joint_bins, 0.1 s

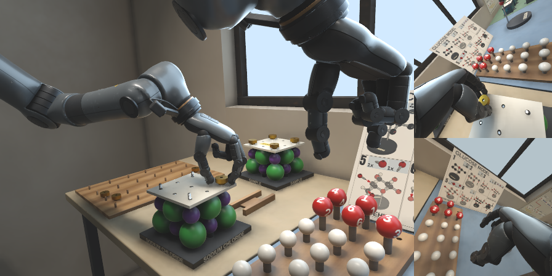R joints 47 111 -71 133 46 -48 86, 502 -399 244, 0 0 -100, 92 -40 0, 40, tips 17 8 124, 27 84 125, 6 44 75, -13 40 67. L joints 43 20 -63 98 25 -66 40, 527 -115 129, -1 0 -100, -79 62 1, 27, tips 18 -25 123, 26 -69 125, 6 -69 125, -13 -40 61. Torso joints 735. Base. Camera 174 -570 329, 57 80 -20, 80 -59 -8

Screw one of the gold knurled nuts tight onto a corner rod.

128 128 128 128 128 128 128 105 128 128 128 128 128 128 128 128 128 128 128 128 125 114 129 119 106 106 163 51 128 126 129 127 130 129 128 130 129 128 128 128 128 128 128 128
